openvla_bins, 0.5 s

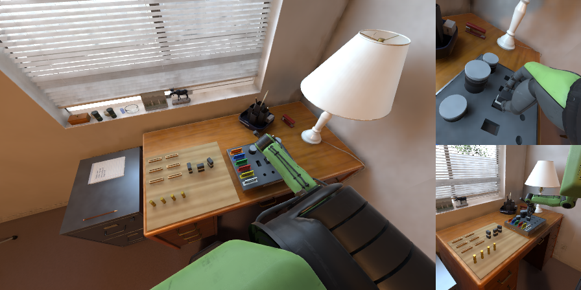R 285 57 854, -6 50 86, 95 -22 20, 15, tips 15 31 124, 24 61 125, 6 61 125, -10 43 55. Base. Head -28 52. Camera 812, 0 -62 -79

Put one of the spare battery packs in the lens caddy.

129 134 136 128 126 130 2 128 128 128 128 128 128 128 128 128 128 128 128 128 128 128 128 128
